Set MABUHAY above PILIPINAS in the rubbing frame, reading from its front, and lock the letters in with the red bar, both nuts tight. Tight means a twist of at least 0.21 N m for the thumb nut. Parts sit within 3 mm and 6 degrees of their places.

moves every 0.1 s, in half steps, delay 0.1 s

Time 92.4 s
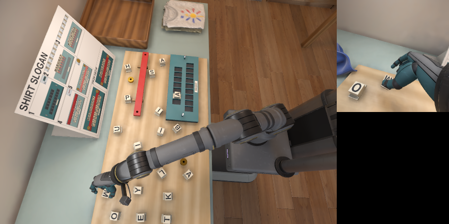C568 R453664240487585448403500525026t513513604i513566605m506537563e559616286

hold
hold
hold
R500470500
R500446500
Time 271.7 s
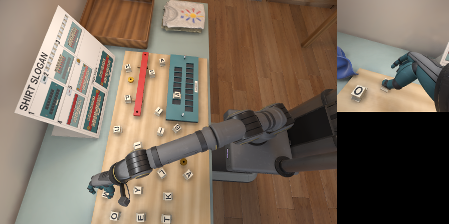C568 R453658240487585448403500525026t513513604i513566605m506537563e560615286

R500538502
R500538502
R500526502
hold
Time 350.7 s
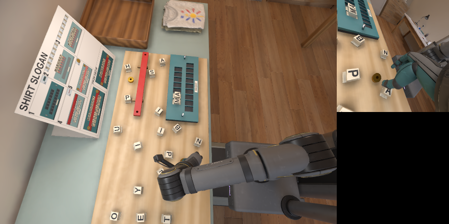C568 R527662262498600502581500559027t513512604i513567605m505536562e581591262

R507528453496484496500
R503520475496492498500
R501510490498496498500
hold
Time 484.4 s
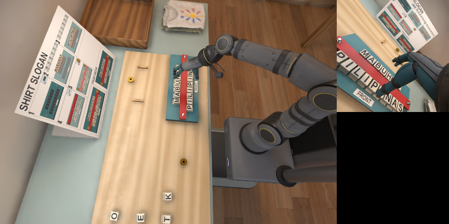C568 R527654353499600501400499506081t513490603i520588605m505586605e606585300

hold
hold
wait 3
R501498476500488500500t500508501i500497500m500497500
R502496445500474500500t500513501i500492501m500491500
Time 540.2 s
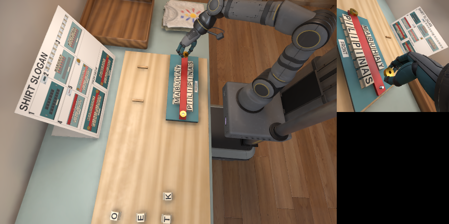C568 R531654385499600500417499444020t513523604i520557605m505555605e606586354

R516502520500398498500
R502502514500398500500
R491500509500398500500
R489500509500398500500
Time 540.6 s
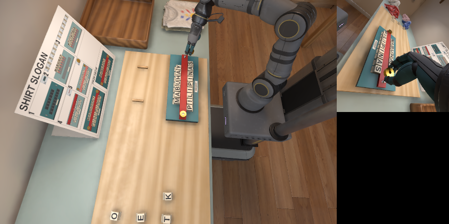C568 R534654389499600500466500406020t513523604i520557605m505555605e596591366

R487500507500398498500
R487502507500402498500
R487510507500412500500
R489518507500424500500
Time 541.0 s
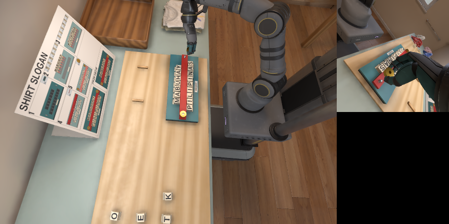C568 R532654390500600499528500404020t513523604i520557605m505555605e585598373

R490526505500442500500
R492526503500458500500t499507499
R496518502500478500500
hold
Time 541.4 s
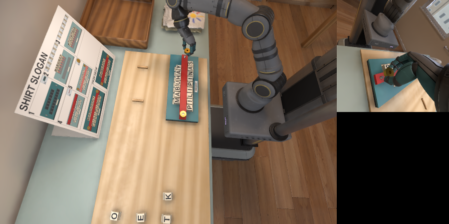C568 R530658391500600499559499420021t512523605i520557605m505555605e580602374

R500502500
hold
hold
hold
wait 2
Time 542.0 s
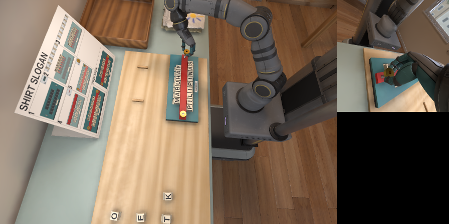C568 R530659391500600499561499421021t512522605i520556605m505555605e580603374

R500500498
Rt501508498
hold
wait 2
R498502500504500498500
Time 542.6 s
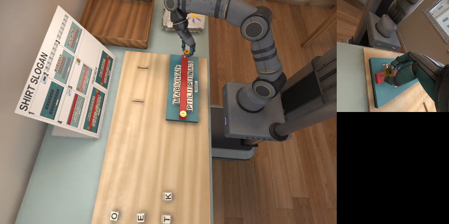C568 R530659391500600499561499421020t512523605i520556605m505555605e580602374

R496508500506500497500
R496512498
R498512500
R500512500
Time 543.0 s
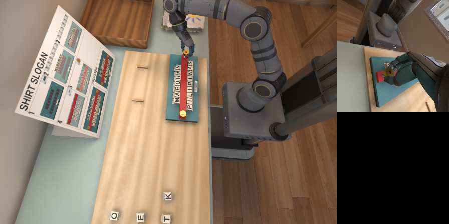C568 R529661391501600502561501421020t512523605i520556605m505555605e579603374

R500512500
R500514500
R500514500
R500514500
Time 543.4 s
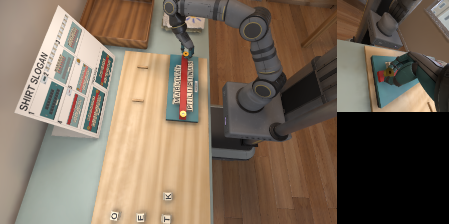C568 R529663391501600502561501421020t512522605i520556605m505555605e579603374

R500512500
hold
hold
R500500500498508500500t502509498
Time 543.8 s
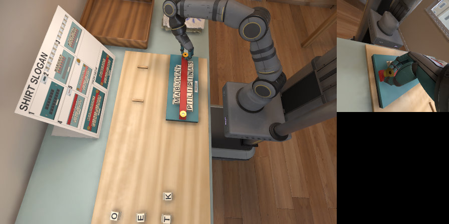C568 R529665391501600502561501421020t512522605i520556605m505554605e579603374

R500498502496518502500
R500498502496538502500t502510498
R500500502498558502500
R502500502500588500500
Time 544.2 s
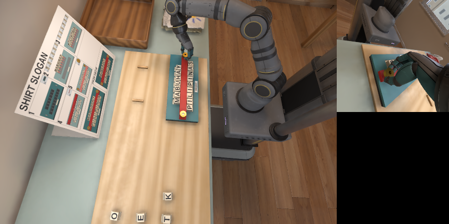C568 R529665391500600500544500410020t512522605i520556605m505554605e581602375

R502500502500610500500
R502498502498624500500
R502500502498628500500
R502500502498630500500
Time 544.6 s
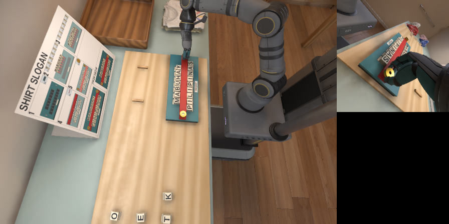C568 R529665391500600500474500403020t512522605i520556605m505555605e591594371

R504500500500630500500
R504500500500630500500
R504500500500630500500
R504500498500630500500
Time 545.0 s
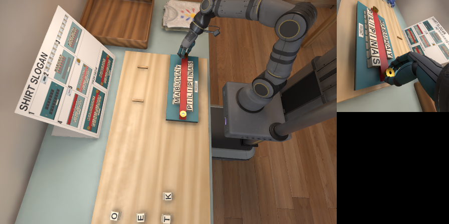C568 R530665391500600500418500443020t511523605i520556605m505555605e600588361

R504500498500628500500
R504500498500618500500
R504500498500604500500t504508498i499495499m500494498
R502500498500590500500
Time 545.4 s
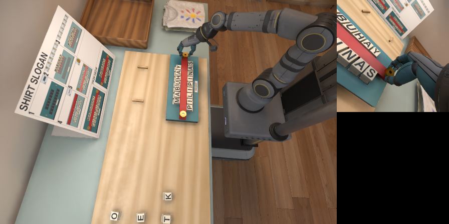C568 R530665391500600499403500524020t512524605i520558605m505556605e613585345

R500500496500580500500
R500500496502574500500e489504455
R500500496502576500500
R500500496502584498500
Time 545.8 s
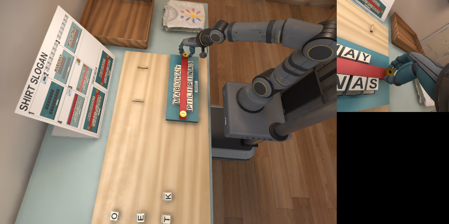C568 R530665391500600499425500566020t513524605i520558605m505556605e612585338

R500500496500594498500t501506498i499493498e456510463
R500500498500602498500
R498498498502610500500e429518474
R498496498502618500500
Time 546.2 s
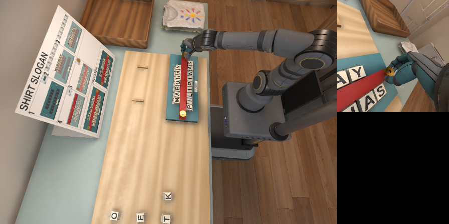C568 R530665391500600499477501597020t514523604i520558605m505555605e603587332

R498498498502624500500
R498500496500626498500
R498502496500628498500t500508498m500496499
R498502498498628498500e380576509
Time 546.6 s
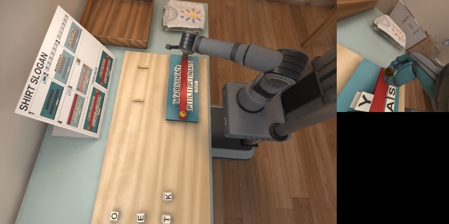C568 R530665390500600500553500585020t514523604i520557605m505554605e582599323

R498502498498628500500
R498500500498628500500
R498500500500626498500e427560570
R498500502498608498500
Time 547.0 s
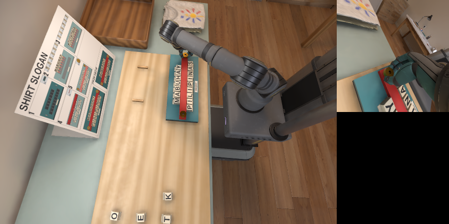C568 R530665390500600500598500521020t513523604i520557605m505554605e564611331

R500500502498586498500
R500500502498554500500
hold
Rt500509498i500496499
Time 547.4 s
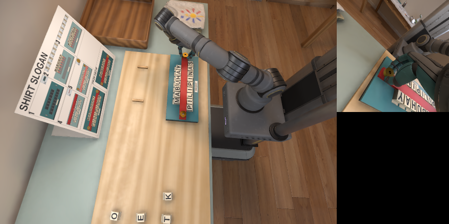C568 R529665390500600500598500481020t513523604i519556605m505554605e559615339

hold
hold
R502500502500494500500t500505499i500498499m500498499
R502500502500486500500t500501500i499500500m500499500
R502500502500466500500t500499500i500501500m500501500
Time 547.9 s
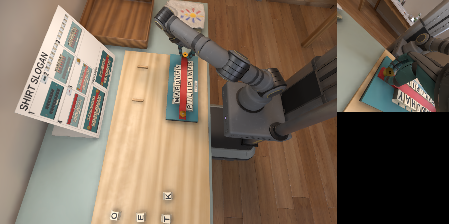C568 R530665390500600499599500484021t512522604i520556604m505554605e560615338

R502500502500446500500t500499500i500502500m500502500
R502500502500416500500t500498500i500503500m500503500e535466448
R500498502502394500500t500498500i500503500m500503500
R500498500502380500500t500497500m500503500e574440438
